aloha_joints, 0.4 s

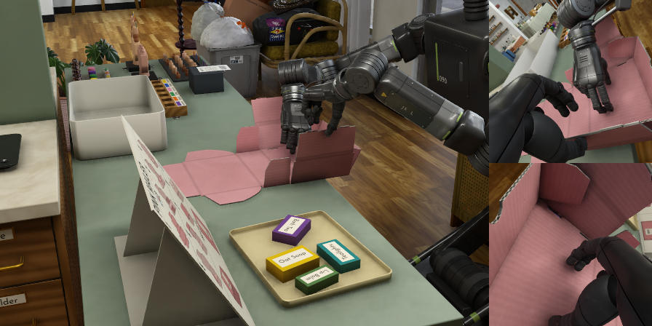R joints 72 21 -57 88 74 -72 -31, 546 3 17, 15 -1 -99, 13 99 1, 72, tips 14 3 124, 23 90 125, 7 89 125, -10 41 64, -22 40 58. L joints 75 45 -43 93 100 -75 -31, 542 152 151, 9 -25 -97, -30 92 -26, 37, tips 15 -21 125, 24 -73 125, 6 -73 125, -10 -40 66, -21 -39 60. Torso joints 183. Base. Camera 1069 1411 636, -24 -89 -39, -96 27 -3
[1.316, 0.779, -0.750, 1.626, 1.748, -1.305, -0.543, 0.38, 0.015, -0.021, 0.125, 0.024, -0.073, 0.125, 0.006, -0.073, 0.125, -0.010, -0.040, 0.066, -0.021, -0.039, 0.060, 1.258, 0.374, -1.001, 1.534, 1.290, -1.256, -0.540, 0.75, 0.014, 0.003, 0.124, 0.023, 0.090, 0.125, 0.007, 0.089, 0.125, -0.010, 0.041, 0.064, -0.022, 0.040, 0.058, 0.183, 0.000, 0.000, 0.000]

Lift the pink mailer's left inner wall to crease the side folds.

[1.467, 0.511, -0.836, 1.133, 1.681, -1.428, -0.882, 0.39, 0.015, -0.020, 0.125, 0.024, -0.073, 0.125, 0.006, -0.073, 0.125, -0.010, -0.040, 0.066, -0.021, -0.039, 0.060, 1.241, 0.377, -1.013, 1.528, 1.277, -1.247, -0.550, 0.72, 0.015, 0.005, 0.124, 0.024, 0.089, 0.125, 0.007, 0.089, 0.125, -0.010, 0.041, 0.064, -0.021, 0.040, 0.058, 0.182, 0.000, 0.000, 0.000]
